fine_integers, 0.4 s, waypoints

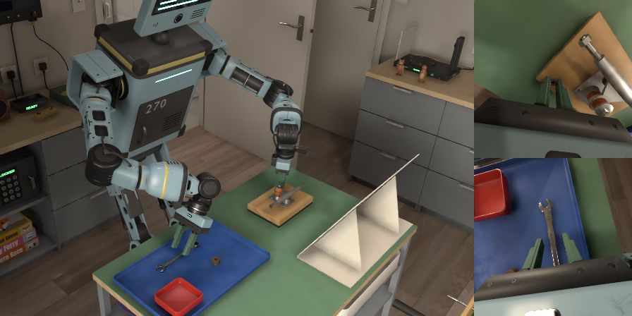R 510 -317 833, -1 -53 -85, -100 -1 2, 38. L 526 175 844, -1 1 -100, 49 -87 -1, 12. Base. Camera 1388 -1137 1862, -55 66 -51, 75 66 4
50978,-31738,83342,19105,-18900,5327,3780,52555,17526,84353,-30301,-7951,78,1249,0,0,0

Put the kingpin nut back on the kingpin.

50976,-31736,83342,19106,-18899,5327,3780,52619,17453,85450,-30120,-8611,82,634,-14,-9,1
